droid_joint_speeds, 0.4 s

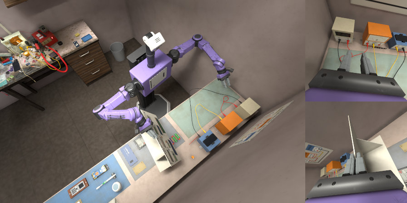R joints 99 96 116 127 62 82 43, 485 -370 390, 81 9 -58, -27 -82 -50, 7. L joints 84 91 102 116 63 56 4, 565 397 239, 75 -13 -65, -18 -98 0, 30. Torso joints 717. Base. Camera 663 -489 1363, -35 26 -90, 68 73 -5

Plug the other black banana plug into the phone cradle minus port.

[0.00, -0.02, 0.00, 0.00, -0.02, 0.01, 0.01, 1.00, 0.00, 0.01, 0.00, 0.00, 0.01, -0.01, -0.01, 0.68, 0.000, -0.001, 0.000, 0.209]
